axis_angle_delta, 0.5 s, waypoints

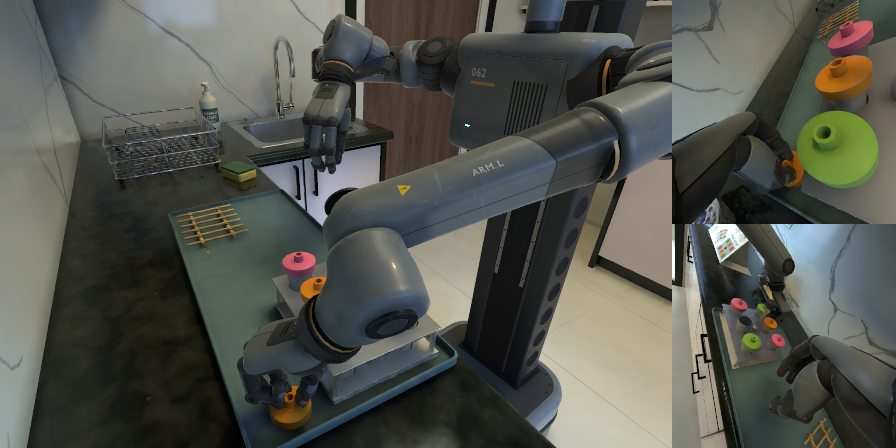R 483 -94 196, 2 0 -100, 84 54 2, 30, tips 16 23 124, 26 70 124, 6 70 125, -13 40 66. L 731 176 34, -1 0 -100, -62 78 0, 7, tips 17 -32 124, 24 -56 125, 6 -56 125, -13 -40 67. Base. Camera 852 462 428, -49 -73 -48, -82 57 -2

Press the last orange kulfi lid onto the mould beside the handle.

right position: 0.1 0.0 0.0; thumb: 0.0 -0.1 0.0; index: 0.0 0.1 0.0; middle: 0.0 0.0 0.0; ring: 0.0 0.0 0.0
left position: -0.1 0.1 2.8; rotation: -0.03 -0.02 -1.00 8.4; gripper: 0.0; thumb: 0.1 -1.2 -0.3; index: 0.0 0.5 -0.2; middle: 0.0 0.5 -0.2; ring: 0.0 0.0 -0.5
base: 0.0 0.0 0.0
